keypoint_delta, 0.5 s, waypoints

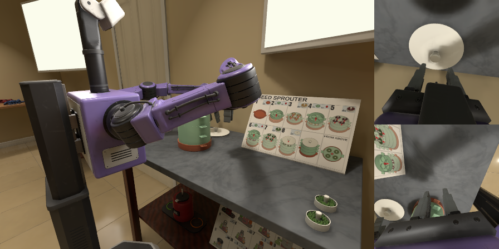R 175 207 783, -3 100 -1, -44 -3 -90, 31. L 163 305 1139, 26 94 23, -68 1 73, 53. Base. Camera 396, -1 28 96, 100 4 0

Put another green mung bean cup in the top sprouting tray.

R608557331499500498499499498 L509510500509498504503499499 B500500500
